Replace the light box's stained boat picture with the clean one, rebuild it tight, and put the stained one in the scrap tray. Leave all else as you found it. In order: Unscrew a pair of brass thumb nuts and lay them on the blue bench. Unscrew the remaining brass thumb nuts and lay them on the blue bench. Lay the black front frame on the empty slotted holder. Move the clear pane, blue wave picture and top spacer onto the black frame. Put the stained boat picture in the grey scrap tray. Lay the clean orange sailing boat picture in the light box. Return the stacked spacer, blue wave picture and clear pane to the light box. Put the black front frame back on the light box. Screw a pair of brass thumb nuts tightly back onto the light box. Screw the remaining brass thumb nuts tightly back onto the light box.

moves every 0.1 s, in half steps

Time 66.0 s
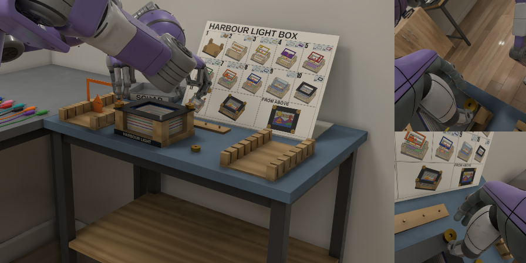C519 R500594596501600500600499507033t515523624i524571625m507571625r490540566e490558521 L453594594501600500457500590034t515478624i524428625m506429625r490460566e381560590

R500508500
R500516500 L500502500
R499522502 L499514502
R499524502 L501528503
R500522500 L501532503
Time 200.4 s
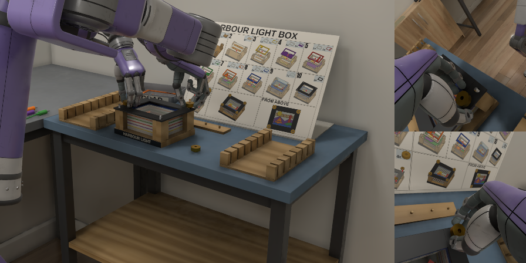C519 R500600596500600499598500522016t515530624i524561625m506561625r490543556e503545520 L458601599500600500445500583036t515478624i523426625m506428625r490460563e384544588

Li501496501
Li501498500r500499502
Li501500500
Lr500500501
Li500502501
Li500502501
L499502497t500498500m500503500
Lt500492500i500507500m500508500
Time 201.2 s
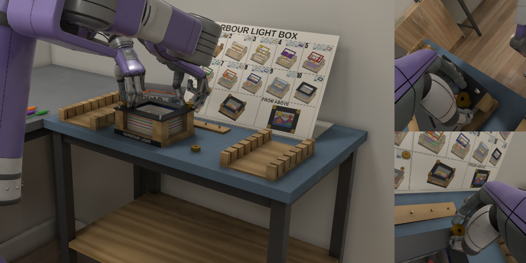C519 R500600596500600499598500522016t515530624i524561625m506561625r490543556e503545520 L458601599500600500445500583034t515477624i524426626m506430625r490460566e384544588

Rt500511497m501495498 L498502499t500489500i500512499m500512500
Lt500489500i500514499m500512500
Lt500494500i499513500m500505500
Lt500498499i499499500m500501499
Lt501493497i499499499m500503497r500500498
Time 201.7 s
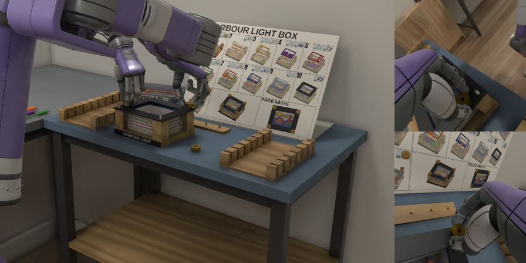C519 R500600596500600499598500522016t515530624i524561625m507562625r490543556e503545520 L458601599500600500445500583019t515471625i524437626m506437626r490460566e384544588

Lt501488496i499500498m500505497r500500497
L500500500t501491497m500504498
L500488500t500491498i499505499m499506498r500500497
L496474503500498500500r500500497
L486458513500482500500m500507498e469476506
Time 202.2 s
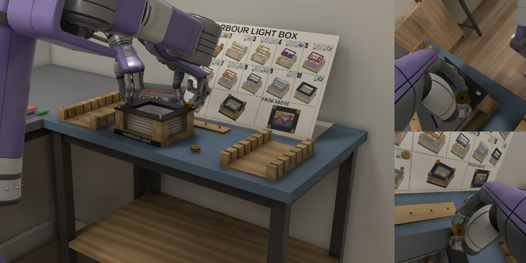C519 R500600596500600499598500522016t515530624i524561625m507562625r490543556e503545520 L457598599500600500443500582018t516470624i523436625m506438625r490460561e383543589

L471452525500464500500t499490498m500506498r500500497e444470504
L458448537498448499500t499489497
L454448539499438497500r500499497
L458458532500434500500
L467470523500434500500r500499498
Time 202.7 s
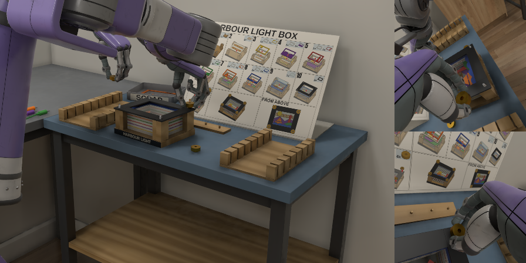C519 R500600596500600499598500522016t515530624i524561625m507562625r490543556e503545520 L447585608499600501410499543017t515469624i523436625m506438626r490459557e364536588

L476478515498432499500
L483486507498432499500
L490492502498434499500r500499499e454478485
L494496499500434500500
L497500494500432500500
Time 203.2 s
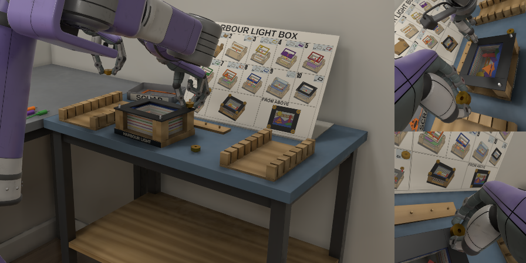C519 R500600596500600499598500522016t515530624i524561625m507562625r490543556e503545520 L444583609499600501401499483017t515469624i523436625m506438626r490458556e350531584

L499504488499432497500
L503512486498432499500
L508516481498430499500
L518524475500432500500
L524532467500432500500
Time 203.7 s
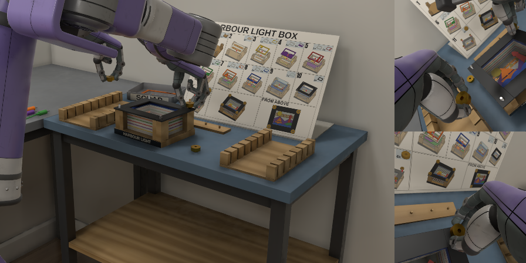C519 R500600596500600499598500522016t515530624i524561625m507562625r490543556e503545520 L446587604500600500430500429017t515469624i523436625m506438626r490458556e351534583

L533542459500434500500
L539546453500436500500e587554515
L534538461500452500500
L523526474500468500500
L509514487500484500500
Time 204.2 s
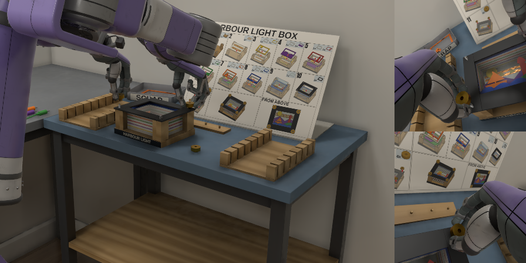C519 R500600596500600499598500522016t515530624i524561625m507562625r490543556e503545520 L453596595500600500466500406017t515469624i523436625m506438626r490458556e369546586

hold
hold
L500506500
L499510502
L499512502
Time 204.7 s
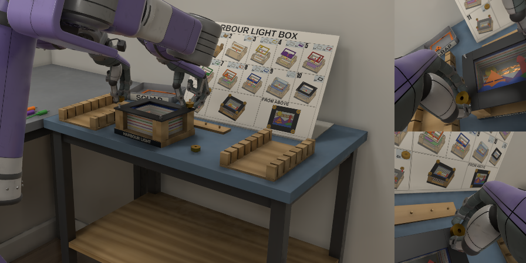C519 R500600596500600499598500522016t515530624i524561625m507562625r490543556e503545520 L453598595500600500467500406017t515469624i523436625m506438626r490458556e370547585

L498512504
hold
Lt498489497i500504499r500499500
hold
hold
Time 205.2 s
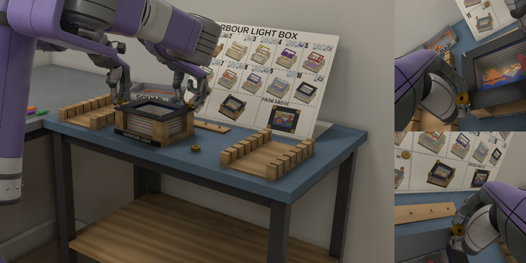C519 R500600596500600499598500522016t515530624i524561625m507562625r490543556e503545520 L453599595500600500467500406017t514469624i524436625m506437626r490457556e370548585

L498502499
hold
L499504497
L501506498t501490497m500508497
L500508500
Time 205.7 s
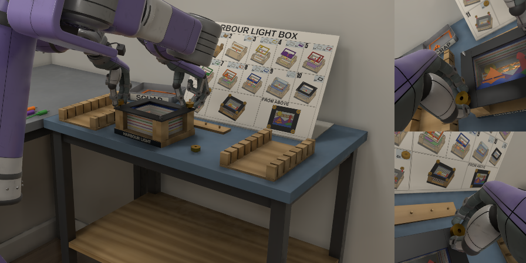C519 R500600596500600499598500522016t515530624i524561625m507562625r490543556e503545520 L453600595500600500467500406017t514469624i524436625m506437626r490457556e370548585

L500508500500508500500
L500506500500548500500
L500504500500592500500e434456497
L498502499500608500500
L499504497500604500500e459450501
